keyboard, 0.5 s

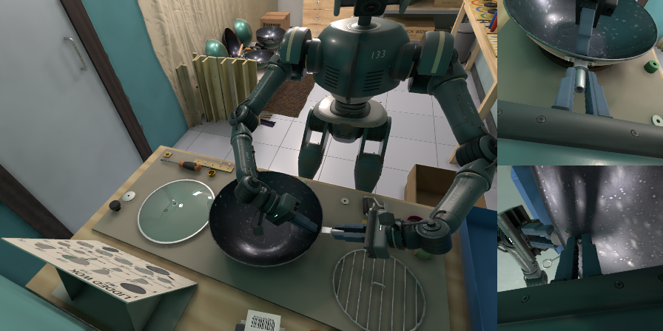R 110 662 414, 81 50 -31, -43 86 27, 7. L 179 644 385, -84 42 36, 39 0 92, 14. Base. Camera 748, -7 69 72, 100 10 0

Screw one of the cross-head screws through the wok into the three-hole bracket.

R> d3 f2 s2 i21 e12 l9 x2 L> x14
